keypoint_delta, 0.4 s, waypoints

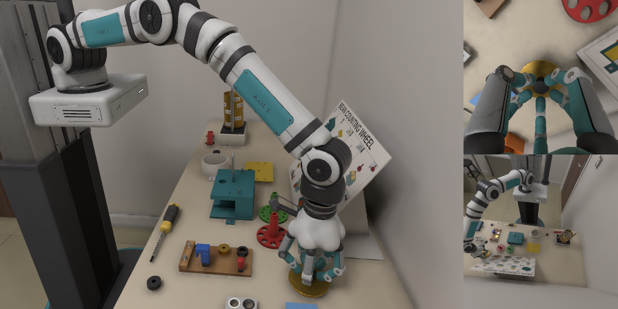R 160 485 455, 0 100 0, 99 0 -10, 31, tips 0 -25 144, 22 -7 143, 14 19 143, -13 18 143, -22 -7 143. Base. Camera 525, 0 44 90, 100 1 0

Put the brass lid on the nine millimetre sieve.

R500509501490501500510500498t500496503i505498503m504505504r496506504l493497504 B500500500
